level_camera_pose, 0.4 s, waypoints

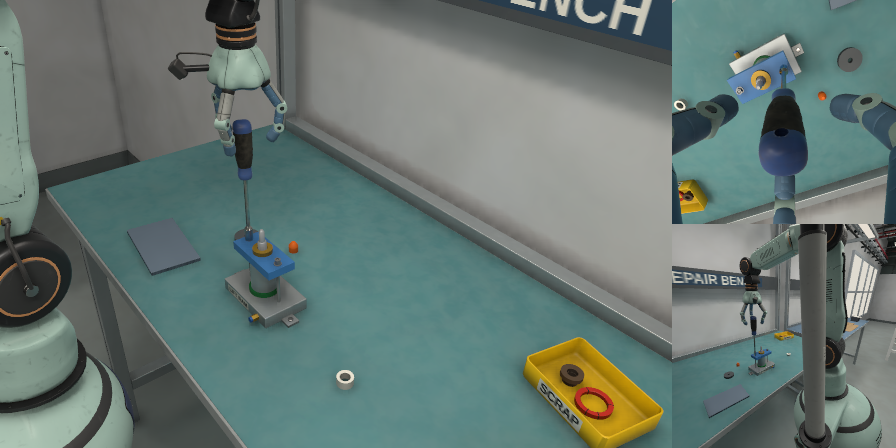R -139 418 886, 0 100 0, 30 0 95, 76, tips 0 -46 146, 40 23 146, -39 24 146. Base. Camera 1591, 2 55 83, 100 -3 0
R465605471500600500530500595076t500500500i500500500m500500500 B500500500

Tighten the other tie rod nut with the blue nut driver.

R465604471501600499480501598066t500505500i496498500m504497500
